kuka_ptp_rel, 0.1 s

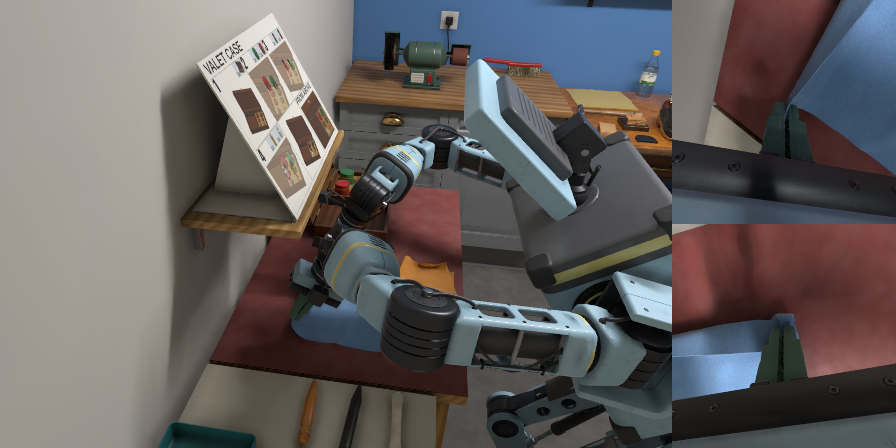R joints 127 37 -94 103 -114 77 -110, 613 -158 59, 47 0 -88, 0 -100 0, 2. L joints 136 19 -106 91 73 -69 -3, 637 67 65, 49 1 -87, -86 -17 -48, 2. Torso joints 308. Base. Camera 430 918 818, 13 -84 -52, -99 -16 2

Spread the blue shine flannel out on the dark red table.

R: PTP_REL {A1 -0.94, A2 -1.92, A3 -0.13, A4 -5.00, A5 1.49, A6 -0.98, A7 -3.08}
R: GRIP(0.3)
L: PTP_REL {A1 -1.13, A2 -2.01, A3 -0.88, A4 -5.71, A5 2.60, A6 1.52, A7 -3.94}
L: GRIP(0.4)
